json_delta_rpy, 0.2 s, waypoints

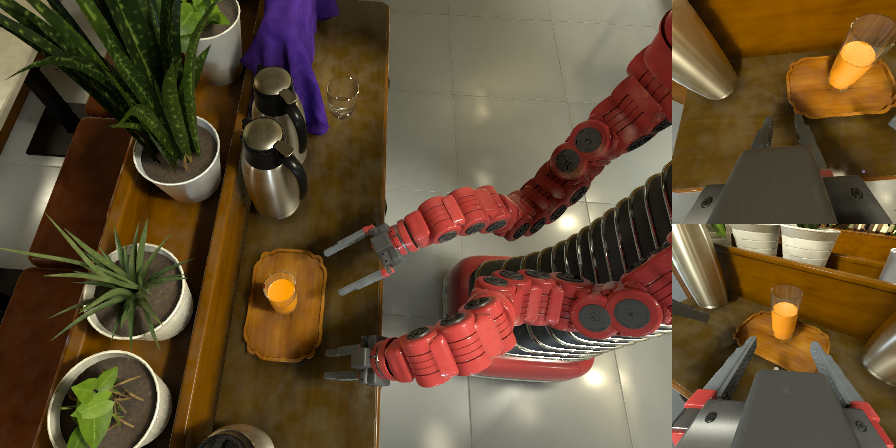R 704 153 116, 83 37 -43, 40 -91 0, 80. L 702 340 104, 64 0 -77, 0 -100 0, 30. Camera 698 458 1002, 2 -42 -91, -100 -7 1

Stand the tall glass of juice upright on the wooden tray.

{"done": true}
